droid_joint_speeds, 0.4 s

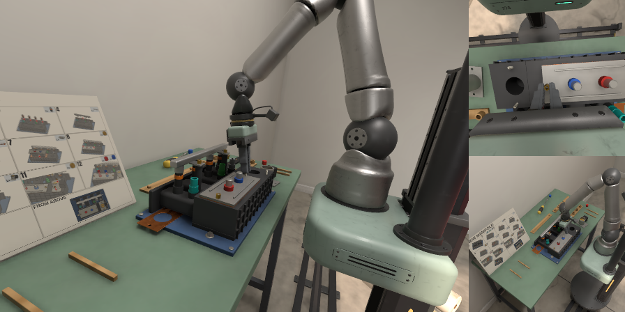R joints 36 16 51 135 -13 46 -156, 329 62 114, -20 1 -98, -1 100 1, 9. Torso joints 545. Base. Camera 135 655 311, 35 -90 -26, -91 -39 12

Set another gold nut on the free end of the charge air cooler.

[0.08, -0.10, 0.07, -0.03, 0.11, 0.09, -0.11, 1.00, 0.000, 0.000, 0.000, 0.000]
